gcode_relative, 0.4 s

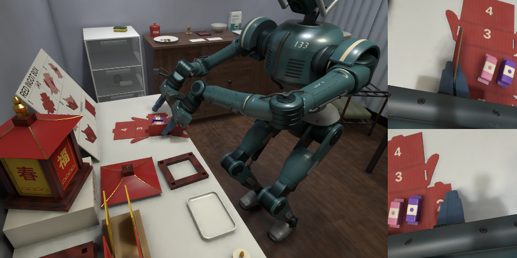R 537 -267 25, 59 -17 -79, -30 -95 -2, 0. L 574 -99 18, 62 -22 -75, -34 -94 -1, 1. Base. Camera 878 605 534, -44 -71 -55, -86 51 2

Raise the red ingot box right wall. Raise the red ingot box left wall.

T1 G91 G1 X6.7 Y13.7 Z17.8 A-0.1 B0.0 C7.6 S0.0
T2 G91 G1 X0.0 Y0.0 Z0.0 A0.0 B0.0 C0.0 S0.2
